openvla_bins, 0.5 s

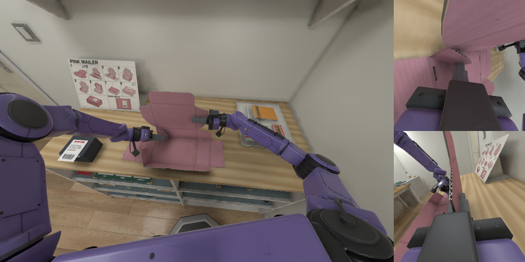R -15 -60 654, -100 -5 5, 7 -74 67, 6. L -185 39 713, 75 15 65, 66 -14 -74, 0. Base. Head -8 52. Camera 1449, 0 -61 -79

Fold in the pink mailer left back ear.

128 128 128 128 128 128 0 85 142 115 122 126 129 0 128 128 128 128 128
